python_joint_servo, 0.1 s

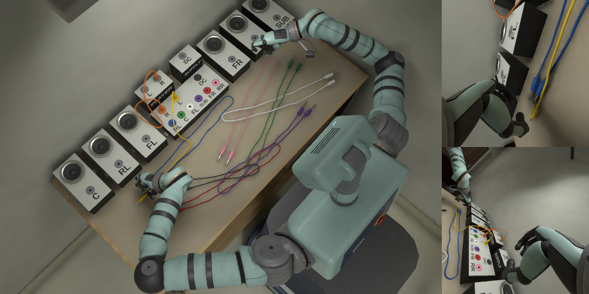R joints 40 68 -4 108 114 -60 -4, 559 -242 231, 32 39 -86, 55 66 50, 12, tips 14 22 91, 14 57 91, 5 36 62. L joints 79 72 -80 116 64 -100 94, 549 319 52, 0 52 -86, -100 -1 0, 13, tips 14 -21 90, 14 -58 92, 5 -36 61. Torso joints 161. Base. Camera 135 388 1421, 23 -25 -94, -73 -68 0
right.servo_j([0.690, 1.187, -0.074, 1.892, 1.992, -1.044, -0.076])
right.gripper.move(0.012)
right.move_thumb(0.014, 0.022, 0.091)
right.move_index(0.014, 0.057, 0.091)
right.move_middle(0.005, 0.036, 0.062)
left.servo_j([1.373, 1.257, -1.399, 2.018, 1.123, -1.742, 1.647])
left.gripper.move(0.013)
left.move_thumb(0.014, -0.021, 0.090)
left.move_index(0.014, -0.058, 0.092)
left.move_middle(0.005, -0.036, 0.061)
torso.move(0.161)
base.move(0.000, 0.000, 0.000)

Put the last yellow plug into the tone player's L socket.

right.gripper.move(0.013)
right.move_thumb(0.014, 0.021, 0.090)
left.servo_j([1.373, 1.259, -1.397, 2.017, 1.129, -1.735, 1.638])
left.gripper.move(0.014)
left.move_index(0.015, -0.058, 0.092)
left.move_middle(0.005, -0.036, 0.063)
